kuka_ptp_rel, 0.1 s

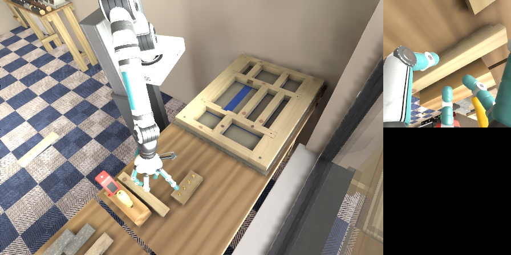R joints 61 40 106 -32 24 72, 296 -527 92, -8 -30 -95, -24 -92 31, 50, tips 0 -33 147, 112 -36 129, 19 27 147, -19 27 147, -113 -36 129. Torso joints 732. Base. Camera 689 -799 900, -32 55 -77, 92 37 -11

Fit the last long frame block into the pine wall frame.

PTP_REL {A1 1.05, A2 0.81, A3 -1.48, A4 0.56, A5 0.41, A6 -1.23}
GRIP(50.2)
